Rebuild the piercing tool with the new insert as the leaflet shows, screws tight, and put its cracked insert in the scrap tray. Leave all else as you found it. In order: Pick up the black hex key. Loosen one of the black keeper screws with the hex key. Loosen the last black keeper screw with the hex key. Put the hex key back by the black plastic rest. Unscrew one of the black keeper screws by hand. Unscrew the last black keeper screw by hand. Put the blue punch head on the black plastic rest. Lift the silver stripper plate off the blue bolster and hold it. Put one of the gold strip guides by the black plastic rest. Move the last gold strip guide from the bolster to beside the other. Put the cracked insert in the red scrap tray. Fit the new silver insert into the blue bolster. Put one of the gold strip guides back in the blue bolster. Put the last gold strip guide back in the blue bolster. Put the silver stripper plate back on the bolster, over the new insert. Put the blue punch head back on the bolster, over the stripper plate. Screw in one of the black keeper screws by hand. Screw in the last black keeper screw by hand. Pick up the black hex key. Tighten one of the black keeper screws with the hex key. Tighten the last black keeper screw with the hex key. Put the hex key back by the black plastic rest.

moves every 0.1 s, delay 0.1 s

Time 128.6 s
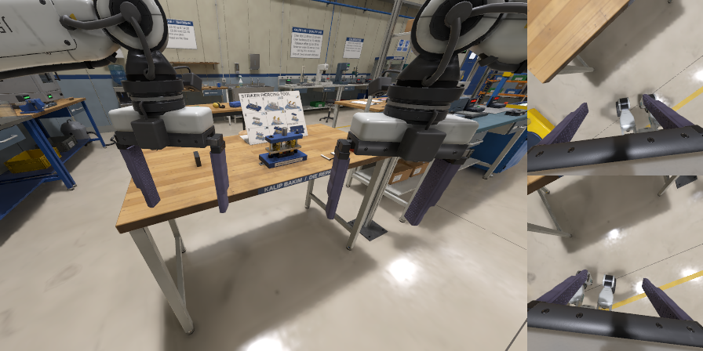C531 R546558308500600500599500487128e603503262 L463557316500600500599500488128e396503283

hold
R500498500 L500498500
R500493500e500493500 L500493500e500493500
R500485500e500484500 L500485500e500485500
R500479500e500479500 L500479500e500479500
R500475500e499478500 L500475500e501478500
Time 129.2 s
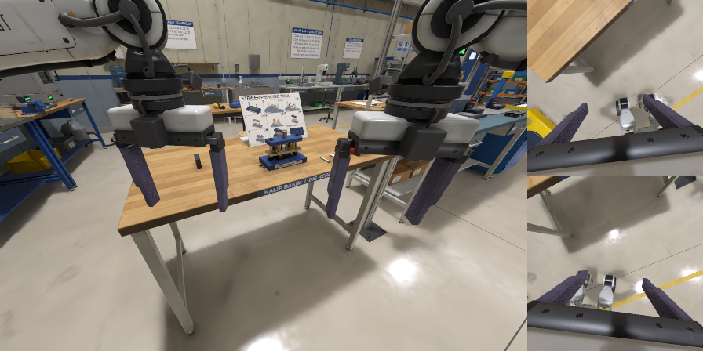C531 R546558308500600500599500487128e603503261 L463556316500600500599500488128e396503283

R500475500e499479500 L500475500e501478500
R500478500e500479500 L500478500e500479500
R500479500e500479500 L500479500e500479500
R500480500e500479500 L500480500e500479500
R500480500e500479500 L500479500e500479500
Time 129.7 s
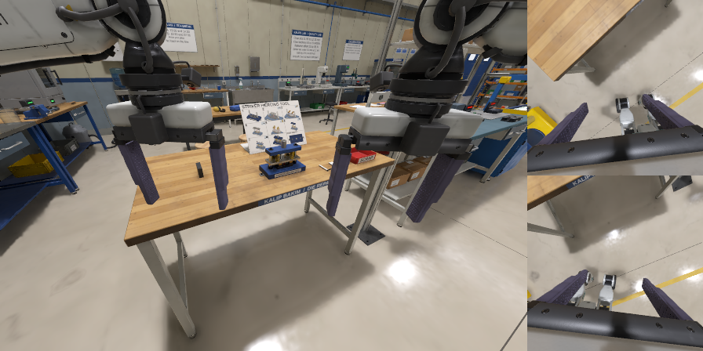C531 R546557308500600500599500487128e603502261 L463555316500600500599500488128e397502283

R500480500e500479500 L500479500e500479500
R500479500e500479500 L500479500e500479500
R500480500e500480500 L500480500e500479500
R500482500e501481500 L500483500e500480500
R500487500e501483501 L500488500e499483501
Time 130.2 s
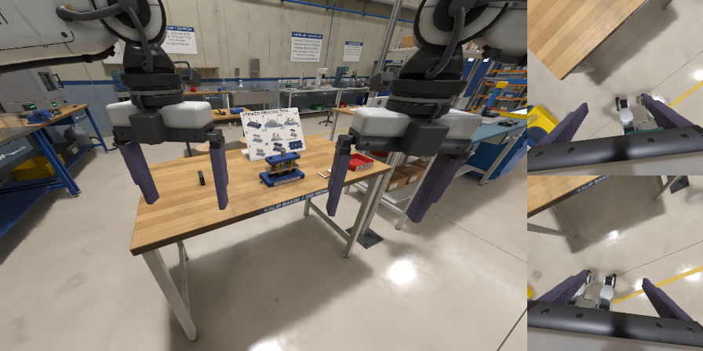C531 R546557308500600500599500487128e603502261 L463556316500600500599500487128e397502283

Re501490500 L500494500
hold
hold
hold
hold
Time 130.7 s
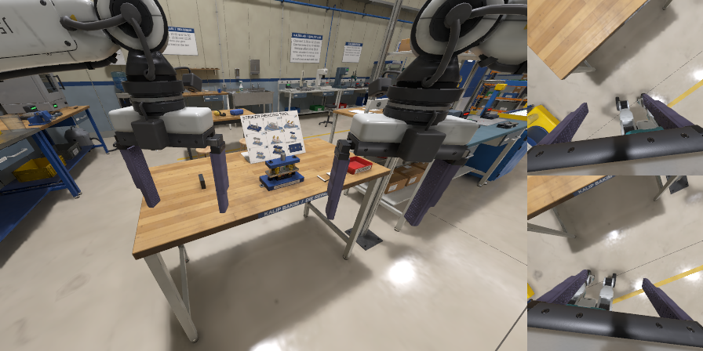C531 R546558308500600500599500487128e603503261 L463557316500600500599500488128e396503283

hold
B503500496
B508500487
B514500476
B520499466
L501500501 B526499458
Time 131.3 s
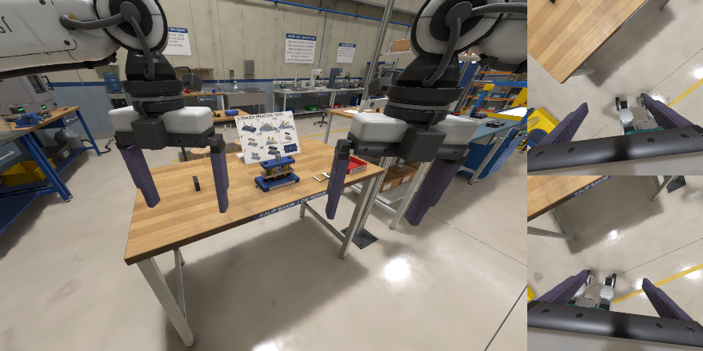C531 R546558308500600500599500487128e604503262 L463557316500600500599500487128e397503284

R501500500 B532499450
L501500501 B536498442
R501500501 B540497435
L502500500 B543497429
B545497425
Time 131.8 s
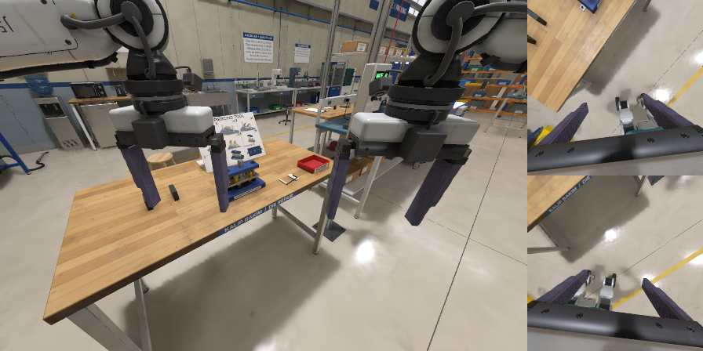C531 R546558308500600500599500487128e605503261 L463557316500600500599500487128e399503289

B547497423
R501500499 B548497421
B548496420
L501500500 B548496421
B547497424
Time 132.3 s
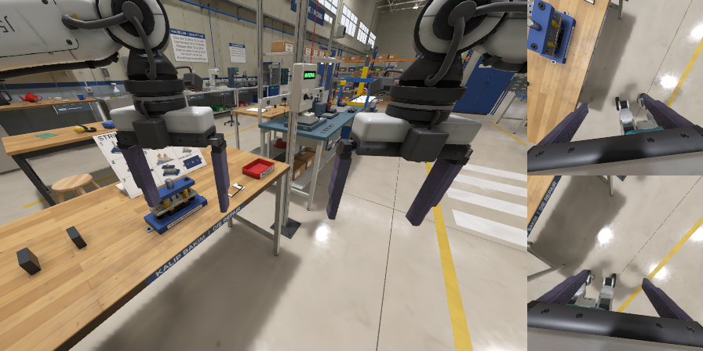C531 R546558308500600500599500487128e606503260 L463557316500600500599500488128e400503289

B544497427
R499500500 B541497432
B538498438
B534498445
L499500500 B529499453
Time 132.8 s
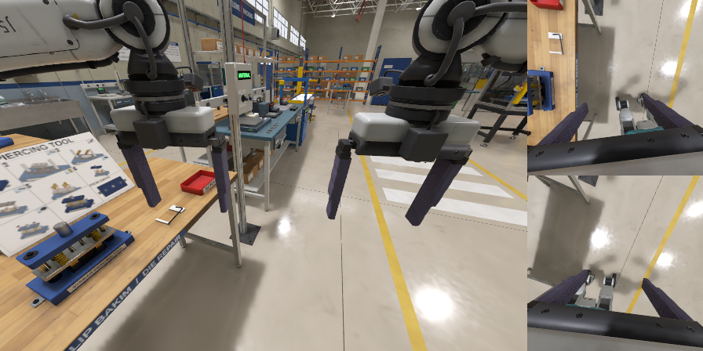C531 R546558308500600500599500487128e605503261 L463557316500600500599500487128e398503287

B523499461
R499499499 B517500470
L499499498 B512500481
B506500491
L498500499 B502500500
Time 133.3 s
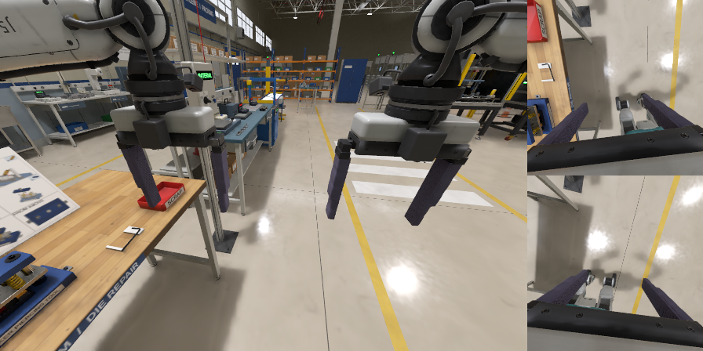C531 R546558308500600500599500487128e603503261 L463557316500600500599500488128e397503283

B502500508
R499500500 B506500515
B510500522
B513500529
B515501536
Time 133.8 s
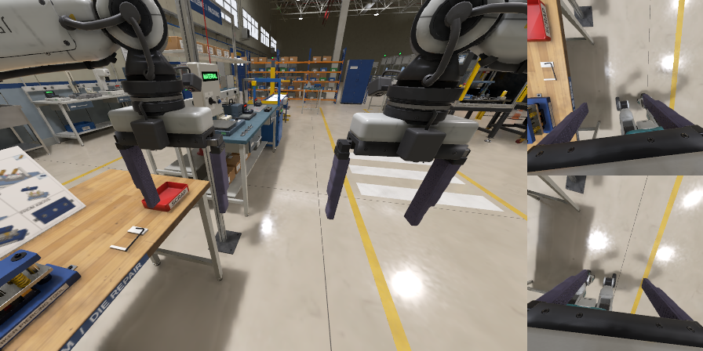C531 R546558308500600500599500487128e603503264 L463557316500600500599500488128e395503283

L499500500 B517501543
B520501549
R499500501 B522501554
B525501559
B526501564
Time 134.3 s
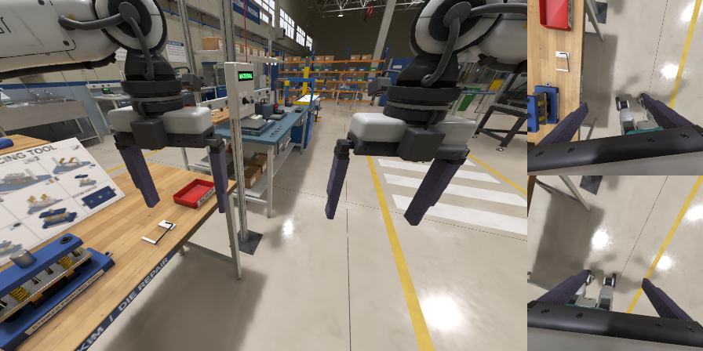C531 R546558309500600500599500487128e603503262 L462557316500600500599500488128e396503283

L499500500 B528502568
B530502572
B531502576
B532502579
R499500500 B533503581
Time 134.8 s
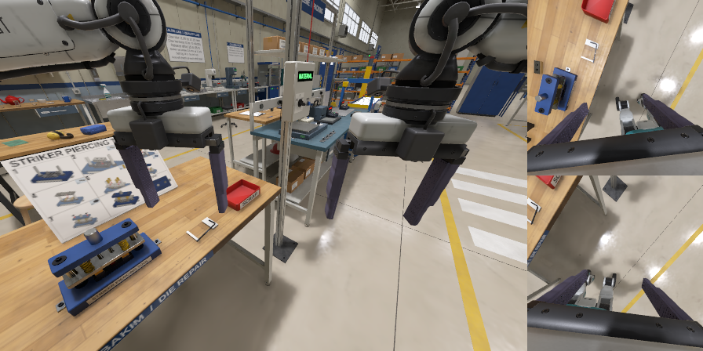C531 R545558308500600500599500487128e602503267 L462557316500600500599500488128e394503282

B534503582
L499500500 B534503583
B534502584
B534502584
B533503582
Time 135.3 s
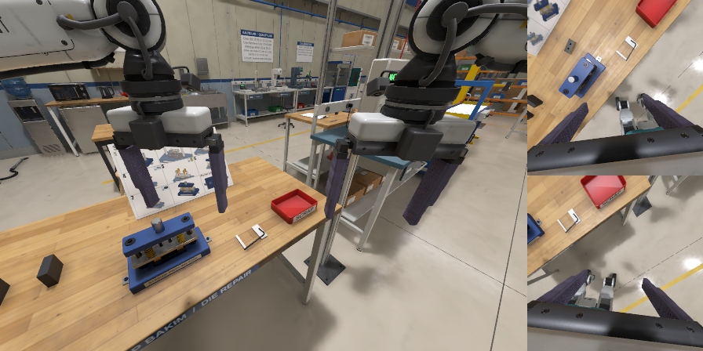C531 R545558309500600500599500487128e603503262 L462557316500600500599500488128e396503283

B533503580
B532502579
B531502576
B529502572
B528502568
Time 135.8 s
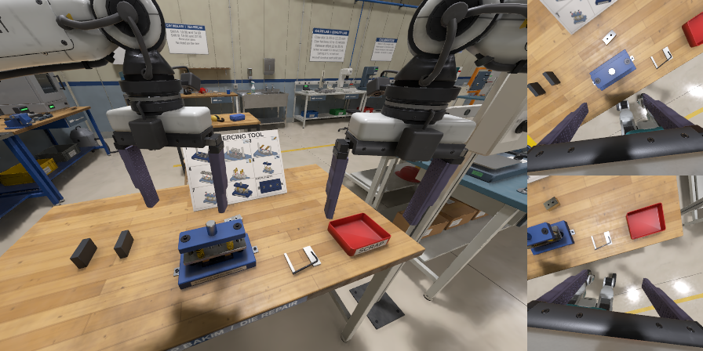C531 R545558309500600500599500487128e602503266 L462557316500600500599500488128e394503282

B526502565
B524501560
B522501554
R501499499 B520501548
L501500500 B518501542
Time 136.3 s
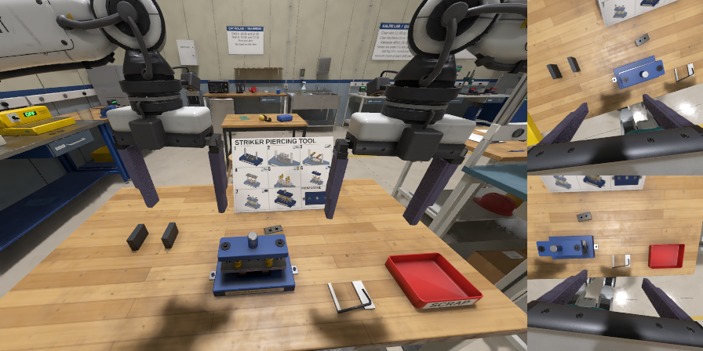C531 R545558309500600500599500487128e602503265 L462557316500600500599500488128e395503282

B515500536
B512500529
R501500499 B509500522
B506500515
L501500500 B503500508
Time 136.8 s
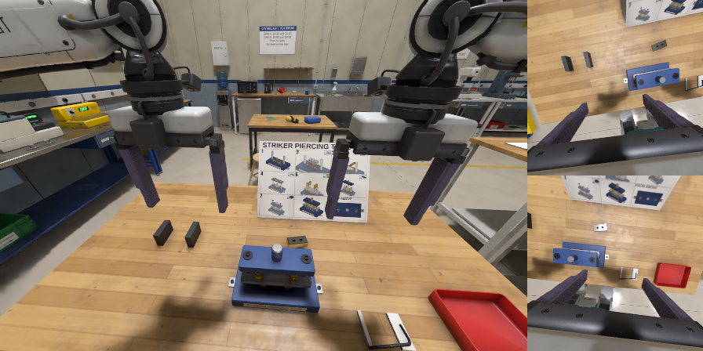C531 R546558308500600500599500487128e603503262 L462557316500600500599500488128e396503283

hold
hold
hold
hold
hold
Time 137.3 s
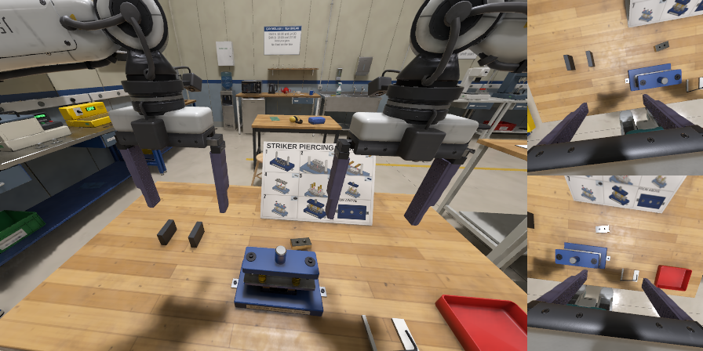C531 R546558308500600500599500487128e603503262 L463557316500600500599500488128e396503283

R504512493500510500460
R508526486500521500460
R511536481500528500460
R513541478500532500500e520509484
R514543477500534500460e519510484
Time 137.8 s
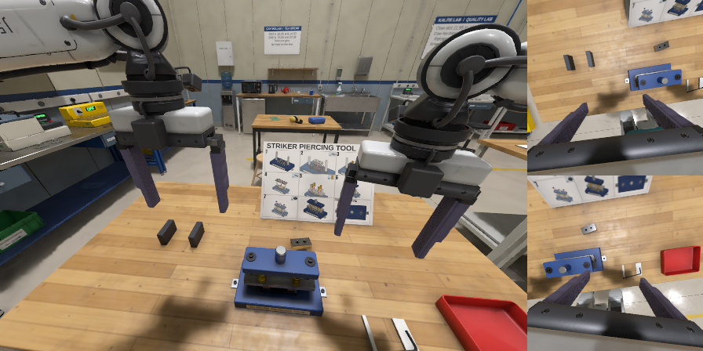C531 R550573301500600500587500450094e611506256 L463557316500600500599500487128e396503283

R513542476500534500460e518512485
R513542476500534501460e517514486
R514543477499535501460e516514487
R514543477499535500460
R513543477500534500461
